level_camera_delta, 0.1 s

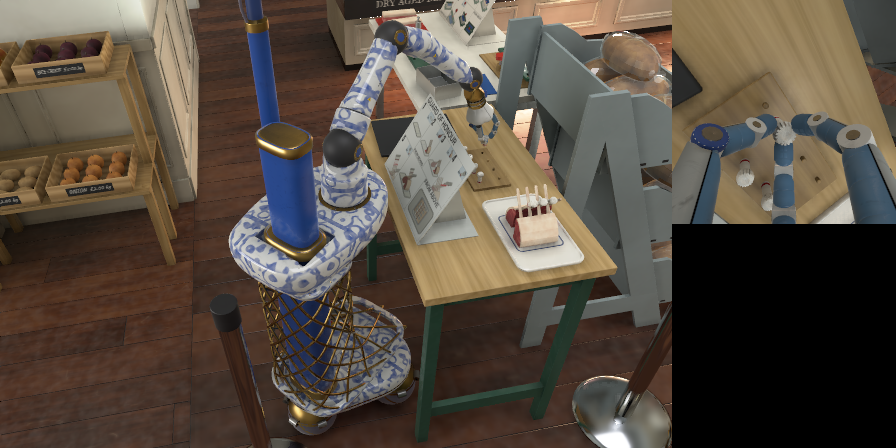R 465 1092 1654, 33 94 11, 61 -12 -78, 15, tips 0 -16 147, 14 8 146, -13 7 146. Base. Camera 1182, -3 66 75, 100 5 0

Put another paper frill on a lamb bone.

R511477461509500503485t500504498i495497498m505497498 B500500500
